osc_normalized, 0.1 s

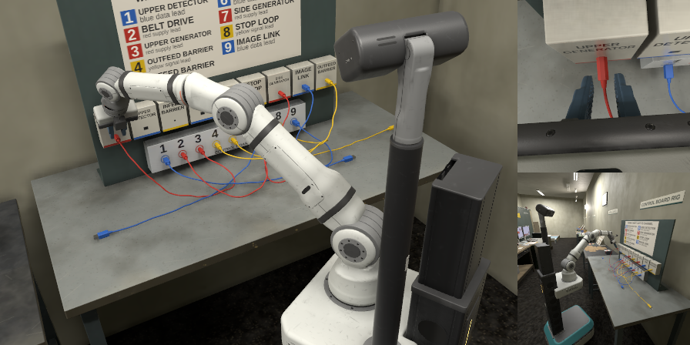R 832 35 220, 45 -22 -86, -45 -89 0, 24. Base. Camera -336 871 936, 52 -66 -54, -81 -59 -6

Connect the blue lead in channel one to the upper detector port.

[-0.120, 0.028, 0.034, 0.002, -0.001, -0.054, 0.57, 0.000, 0.000, 0.000]
